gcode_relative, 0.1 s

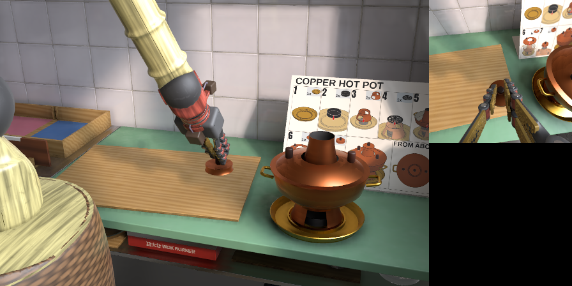R 507 -243 937, 64 -7 -77, -10 -100 0, 17. Camera -525 -562 1419, 88 28 -39, 29 -96 -3

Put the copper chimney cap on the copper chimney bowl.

G91 G1 X0.5 Y-16.4 Z16.5 A0.0 B0.0 C-1.4 S8.9
